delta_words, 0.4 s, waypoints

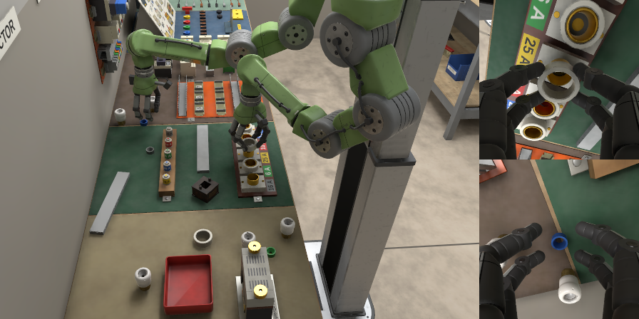R -292 873 1282, -2 100 0, -22 0 -98, 36, tips 18 -26 147, 18 26 147, -18 26 146, -18 -26 146. L 46 855 1102, 0 100 0, -90 0 -43, 29, tips 19 22 147, 18 -23 147, -18 -23 146, -18 23 146. Base. Camera 927, 1 64 77, 100 -2 0

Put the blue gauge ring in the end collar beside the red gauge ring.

R left 4 down 28 away 1 tipaway 0 close 8t500503499i500496500m500497499r500503500 L left 1 down 9 near 2 close 15t500488496i500517494m500517495r500484495 B500500500
